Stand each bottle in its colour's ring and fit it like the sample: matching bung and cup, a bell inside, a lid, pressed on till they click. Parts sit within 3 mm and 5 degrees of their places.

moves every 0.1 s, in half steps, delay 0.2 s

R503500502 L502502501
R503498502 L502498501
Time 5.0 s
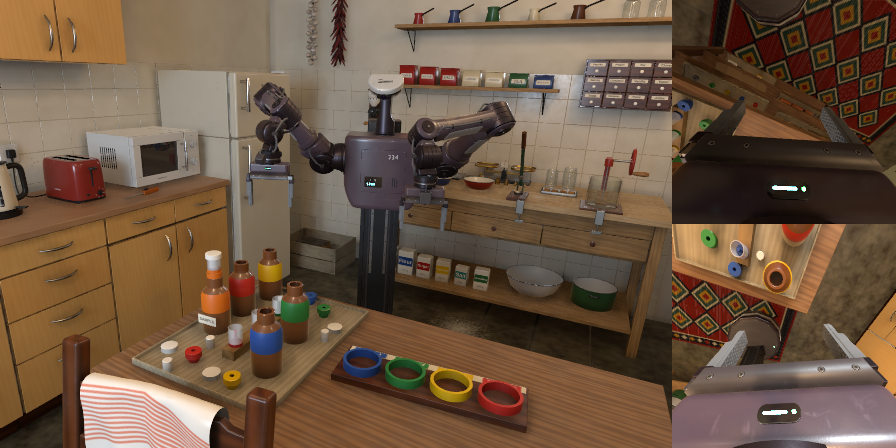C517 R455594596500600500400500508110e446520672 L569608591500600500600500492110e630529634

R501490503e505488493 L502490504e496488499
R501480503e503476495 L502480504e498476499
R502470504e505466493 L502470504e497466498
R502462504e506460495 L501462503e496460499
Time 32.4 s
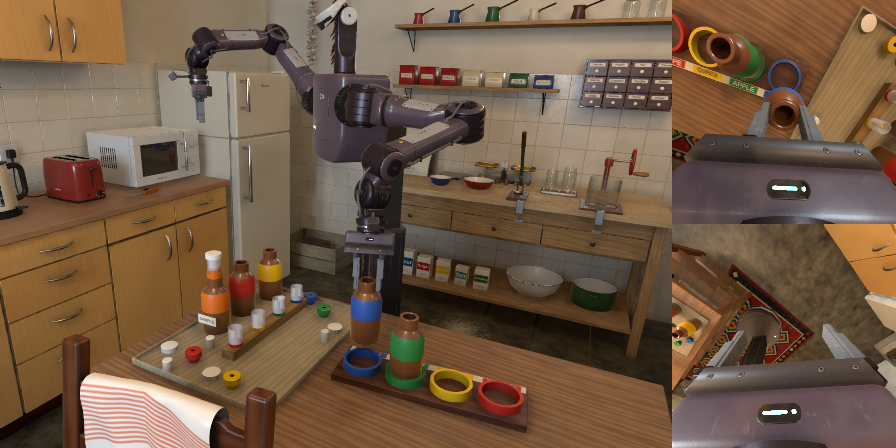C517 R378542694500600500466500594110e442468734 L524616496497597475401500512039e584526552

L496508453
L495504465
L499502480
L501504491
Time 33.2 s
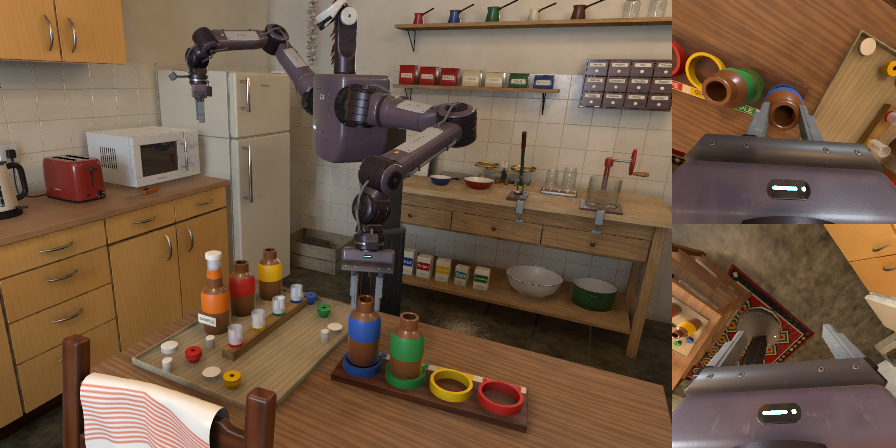C517 R378542694500600500466500594110e442468734 L522621483497597475401500512039e577527545

L502510508
L502512511494500501500
L502512511494500501500
L503510507
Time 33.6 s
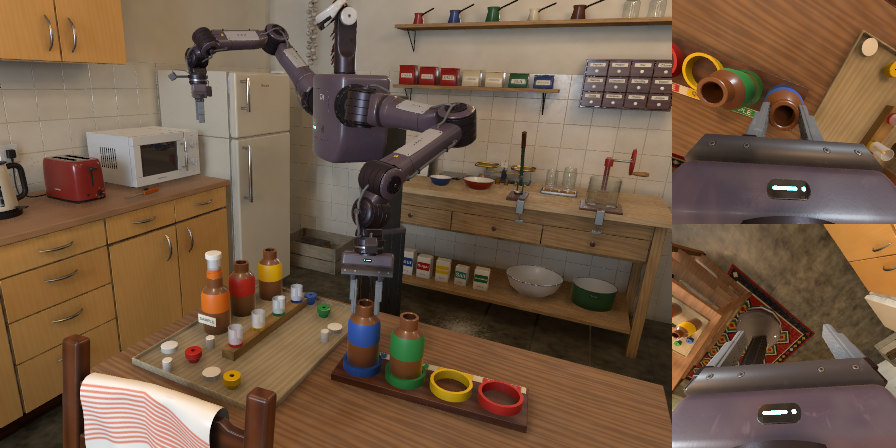C517 R378542694500600500466500594110e442468734 L522624483497596473401500512039e577527545

L502508504
hold
L501498503497500501500
hold
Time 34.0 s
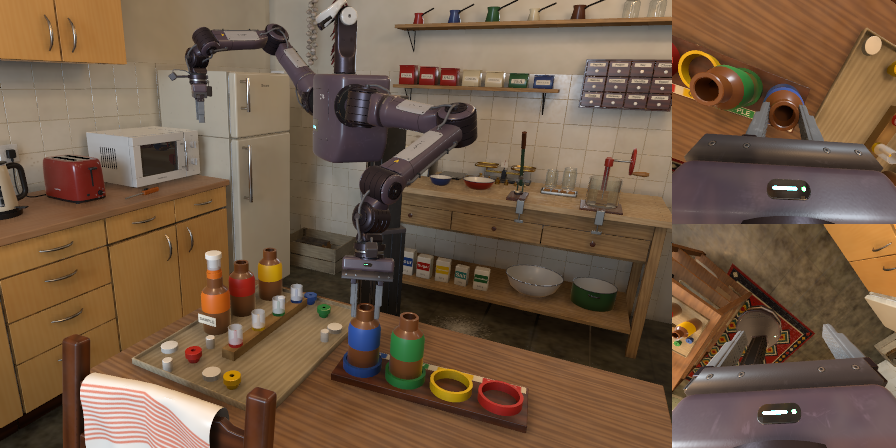C517 R378542694500600500466500594110e442468734 L522626484497596472401500512040e577527545

L501498503
L501500503500500500518
hold
hold
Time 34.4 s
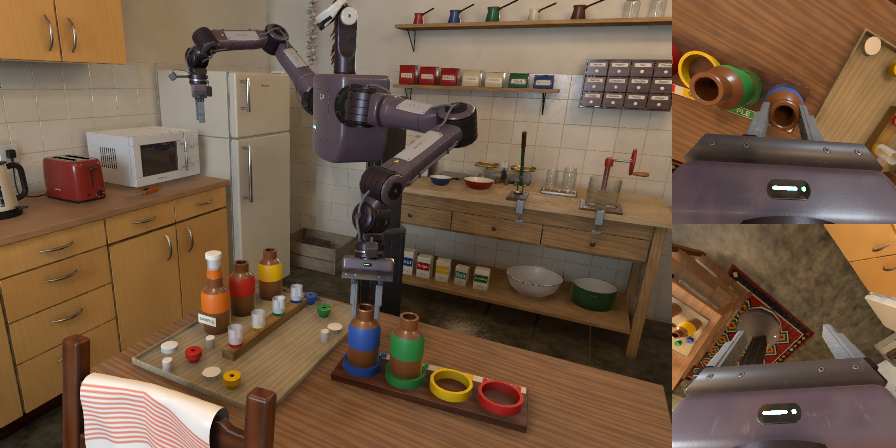C517 R378542694500600500466500594110e442468734 L522626484497596471401500512039e577527545

hold
hold
hold
hold
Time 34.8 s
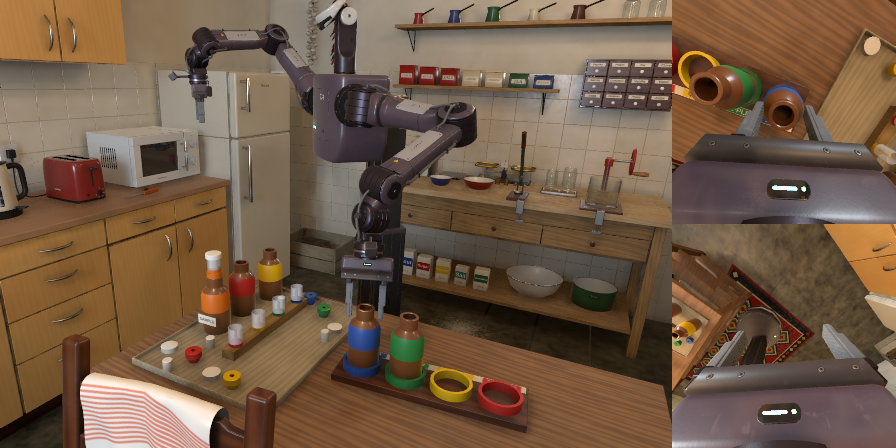C517 R378542694500600500466500594110e442468734 L522626484497596471401500512058e577527545

L503492502e502506504
L501480503e507506507
L497462508
L494450513
L482458529500504500500
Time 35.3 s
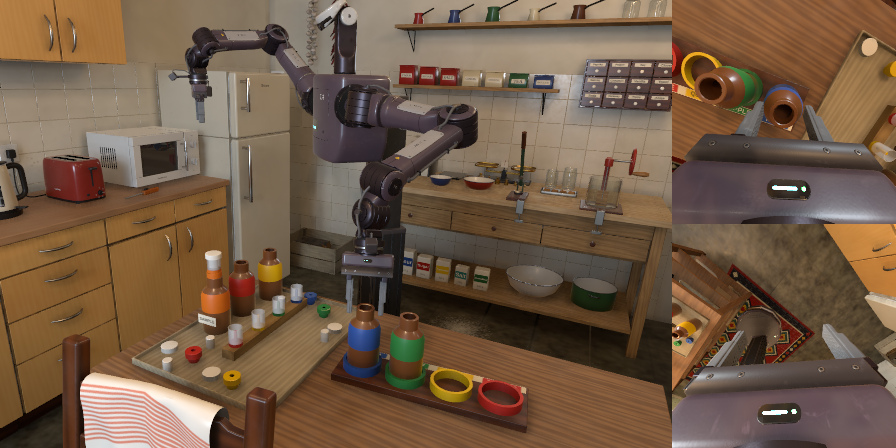C517 R378542694500600500466500594110e442468734 L522621484497596471401500512058e579527547

L470476547500512500507
L464490555500522500500e509502508
L464500555500528500500e507504507
L465504551500532500500e505498503
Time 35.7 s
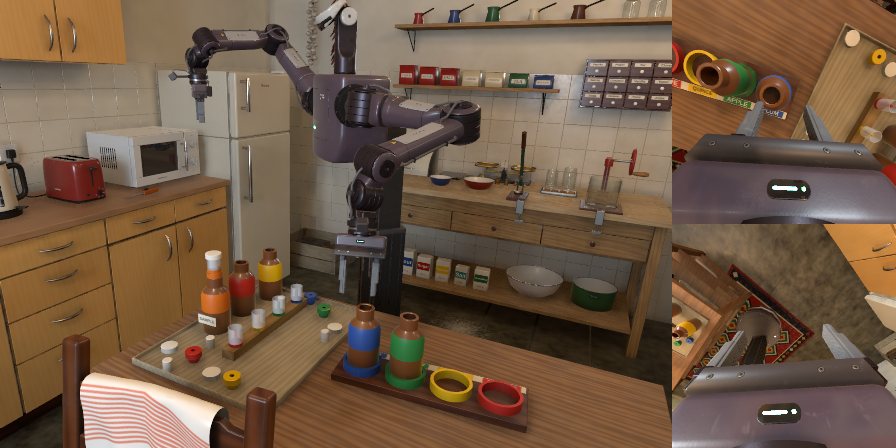C517 R378542694500600500466500594110e442468734 L517615492495596471402500518058e580526548

L469504549500534500500e505496503
L471502545500536500500e505496503
L472502544500536500500e502496501
L471502545502534501500e500498500
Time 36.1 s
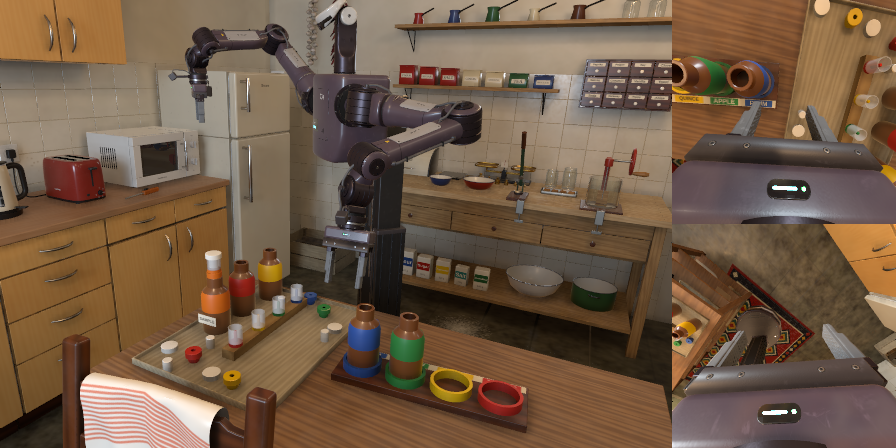C517 R378542694500600500466500594110e442468734 L509615502488596473409501542065e582526550

L469504544502534501500
L469504544499534502500
L472504547500534500500
L472502547500534500500e495502494
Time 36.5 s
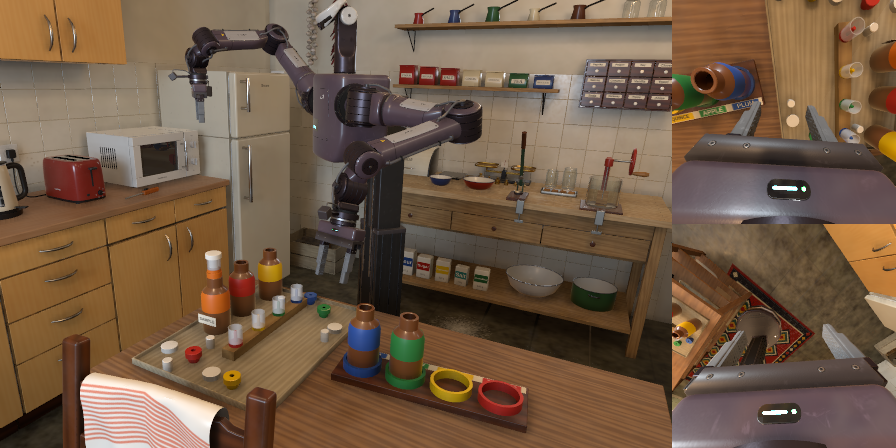C517 R378542694500600500466500594110e442468734 L502615512481596478424500565065e582525550

L471502545500534500500
L472502544502534501500
L471502545502534501500
L471504545499534502500
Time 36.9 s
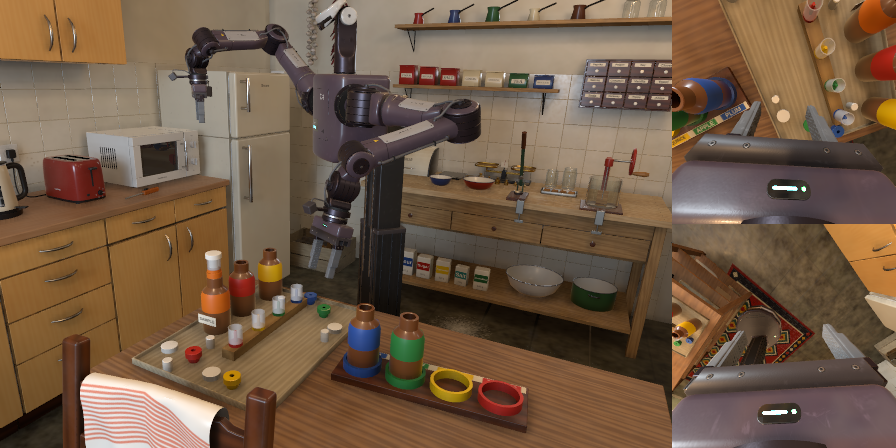C517 R378542694500600500466500594110e442468734 L495616522476596484444500583065e581525548

L472504547500534500500e485502483
L474502545500534500500
L474502545500534500500
L472504547500534500500
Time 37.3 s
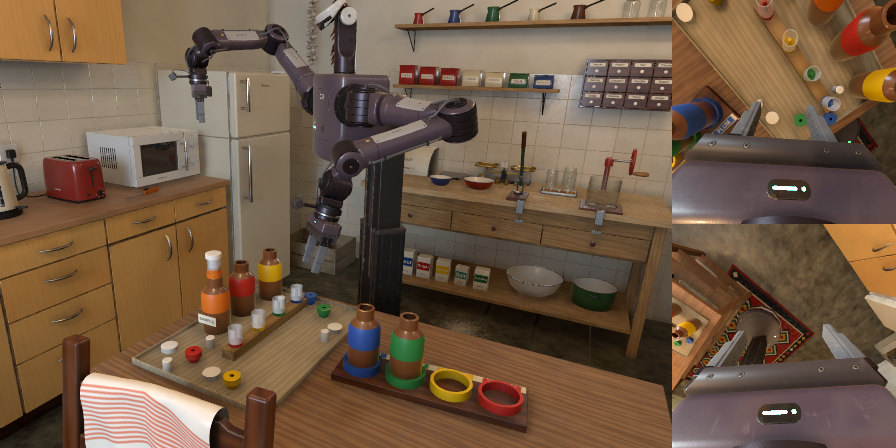C517 R378542694500600500466500594110e442468734 L488616533472596491471500596065e577524544

L472502547502534501500
L474502545502534501500
L474504545500534500500e469506474
L474504545500534500500
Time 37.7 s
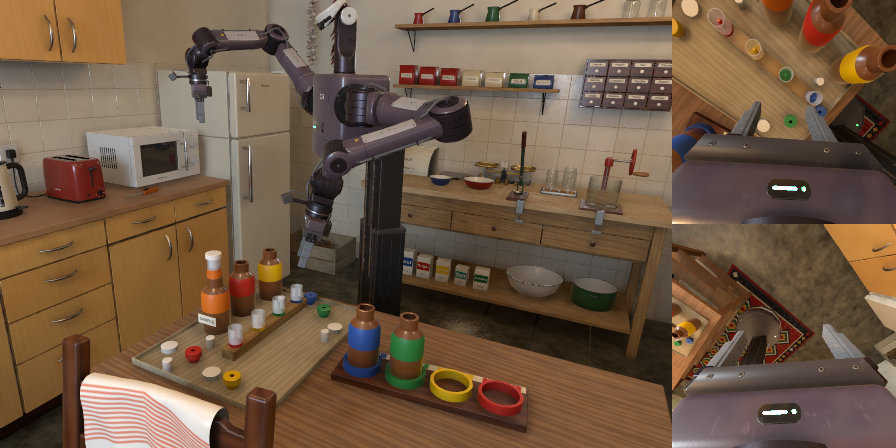C517 R378542694500600500466500594110e442468734 L481616543471596500497500600065e571523539

L474502545499534502500
L475502546500534500500
L475502546500534500500
L474504545500534500500
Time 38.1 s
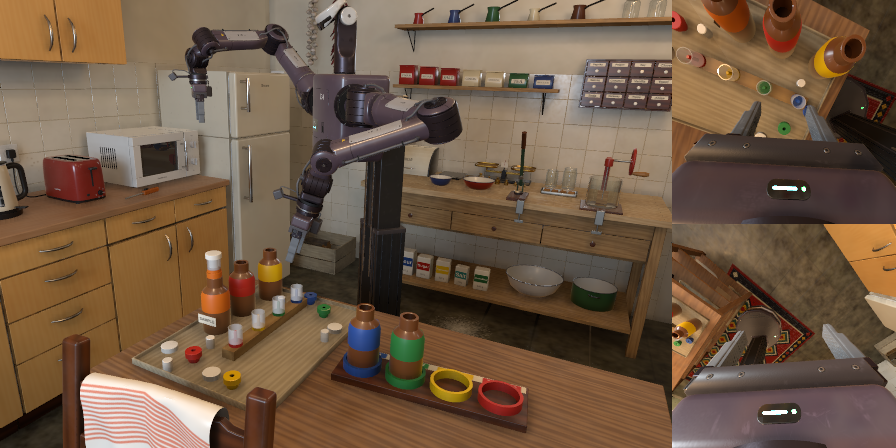C517 R378542694500600500466500594110e442468734 L475617553472596507524500597065e562524533

L474504545500534500500
L474502545500534500500
L474502545502534501500
L470504550502534501500
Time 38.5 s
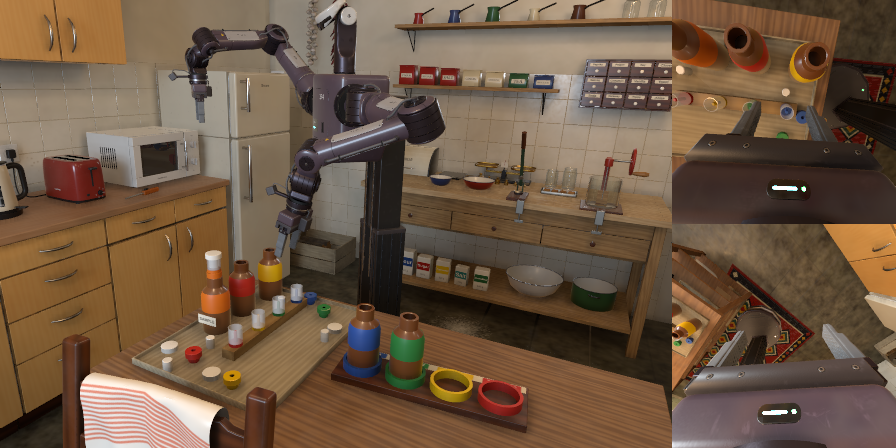C517 R378542694500600500466500594110e442468734 L469617561474596513546500589065e553523528

L468504556500530500500
L471502553500520500500
L475502543500512500500
L482502529499506502500e452494496
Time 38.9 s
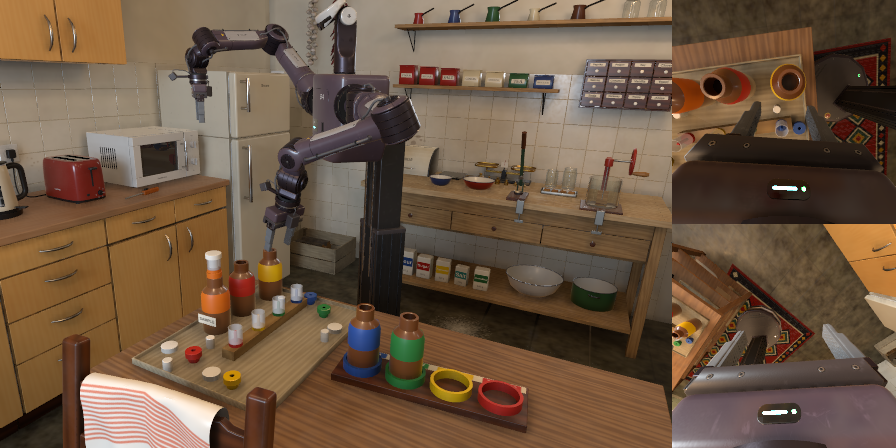C517 R378542694500600500466500594110e442468734 L462618573478596519566500575065e537523523

L491502516
L497500508
L502502504
hold
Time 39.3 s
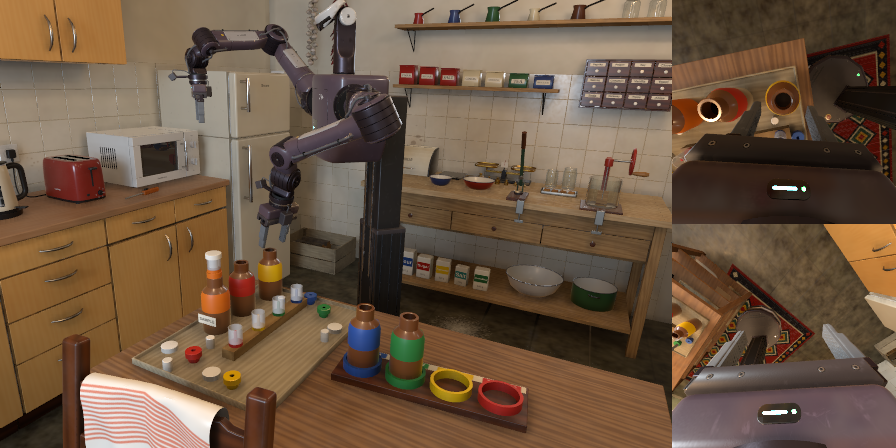C517 R378542694500600500466500594110e442468734 L458618578479596520569500573065e527523522

hold
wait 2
L503502499
hold
hold
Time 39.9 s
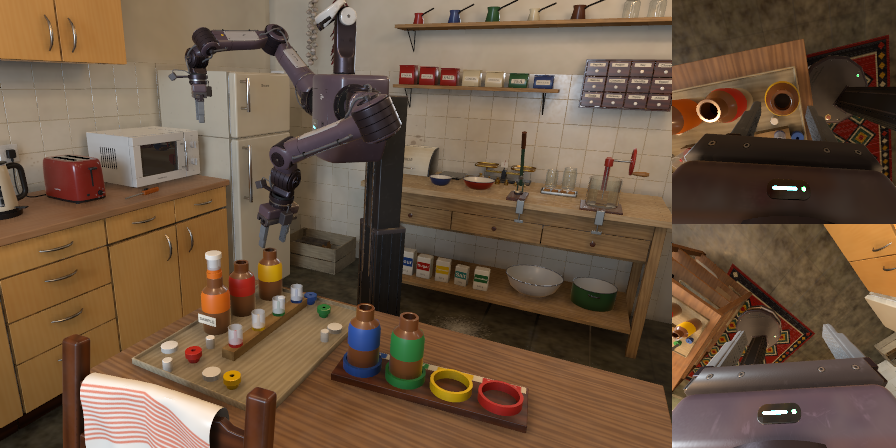C517 R378542694500600500466500594110e442468734 L458618578479596520569500573065e527523522

hold
L496506502
L492512504
L490522508
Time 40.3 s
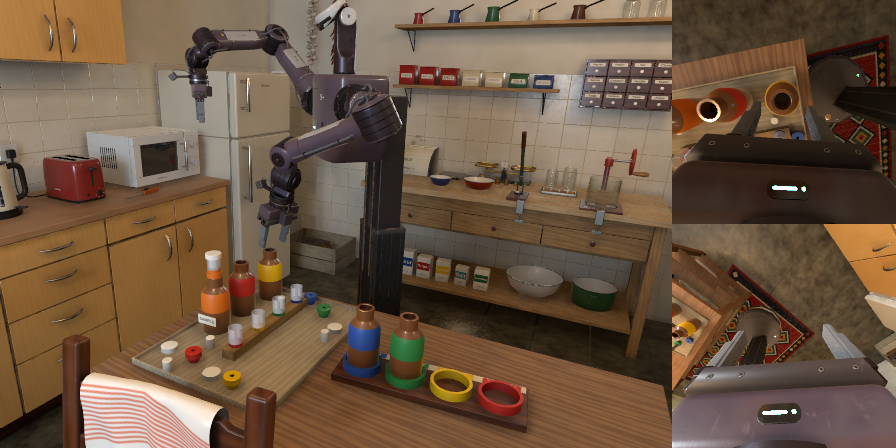C517 R378542694500600500466500594110e442468734 L458618578479596520569500573065e526523522

L488530506
L494534505
L499534502
L502528501
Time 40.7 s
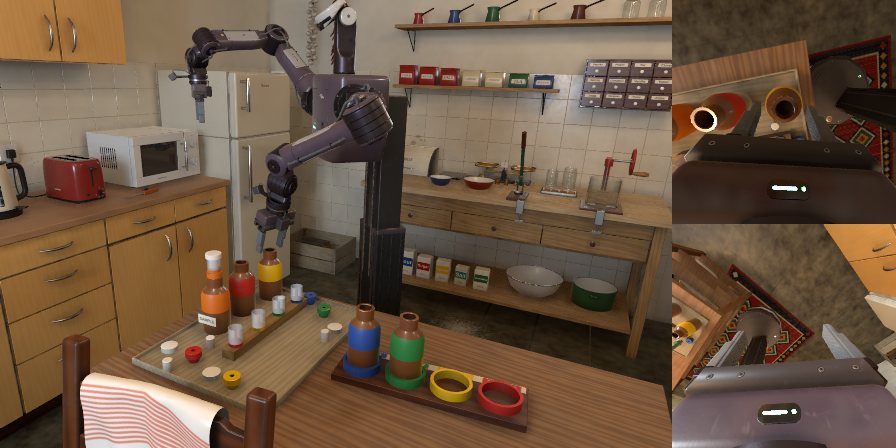C517 R378542694500600500466500594110e442468734 L455623579479596520569500573065e522524522

L502520501500502500468
L502512501
L503508499
hold
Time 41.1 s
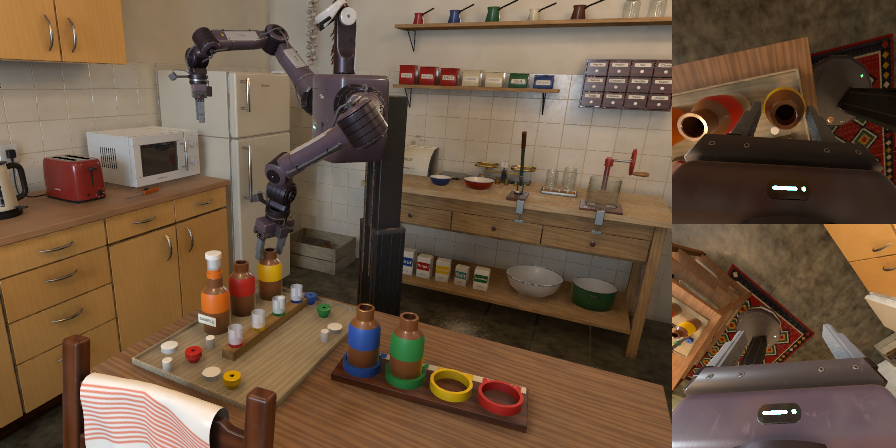C517 R378542694500600500466500594110e442468734 L455629579479596520569500572065e519526522

hold
hold
hold
L500502500
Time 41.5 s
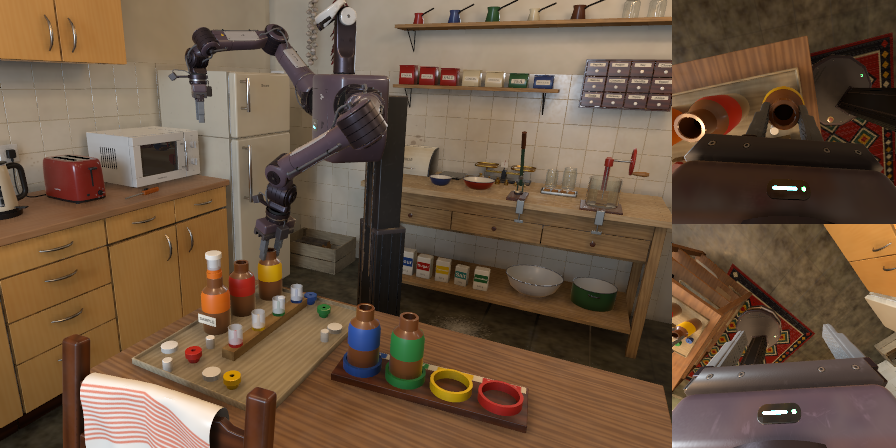C517 R378542694500600500466500594110e442468734 L455629579479596520569500572039e519526522

L500502500500498500493
hold
hold
L502492501499500502490
L502480501
